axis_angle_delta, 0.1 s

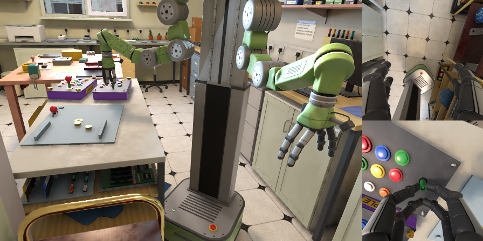R 103 -611 92, 0 0 -100, 46 89 0, 7, tips 18 -10 146, 18 13 146, -18 5 145, -18 -5 146. L 416 462 138, 0 0 -100, 79 -62 0, 126, tips 18 74 147, 18 -74 147, -18 -74 147, -18 74 147. Base. Camera 1109 442 494, -80 -45 -41, -50 86 3

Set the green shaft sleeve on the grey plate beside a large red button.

right position: 0.0 0.0 -0.6; gripper: 0.0; thumb: 0.0 1.4 -0.7; index: 0.0 -2.3 -1.1; middle: 0.0 -2.0 -1.1; ring: 0.0 2.1 -1.2
left rotation: -0.95 0.32 -0.04 0.1
base: 0.0 0.0 0.0
